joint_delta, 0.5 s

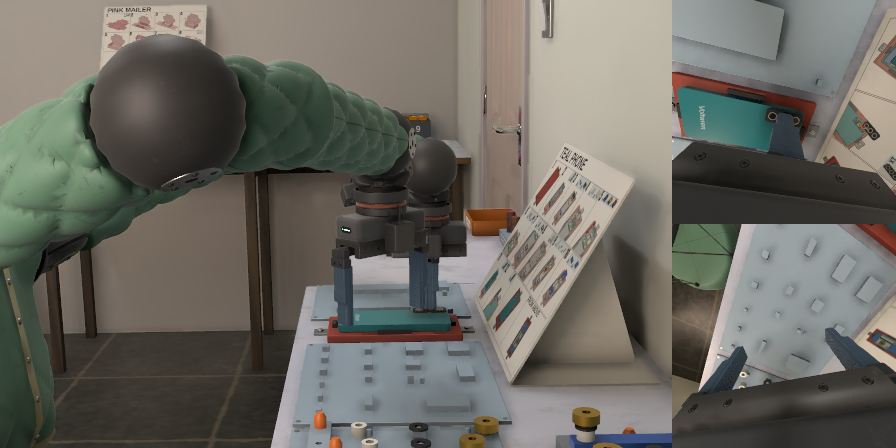R joints 115 17 -102 107 -68 80 -56, 631 126 928, 0 0 -100, 62 78 0, 110. L joints 121 69 -117 118 100 -87 -32, 653 402 862, 0 1 -100, 98 20 0, 0. Torso joints 448. Camera 856 -1072 1269, -23 96 -19, 97 23 -3

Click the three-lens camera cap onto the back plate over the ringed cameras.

L495501499500496503499500
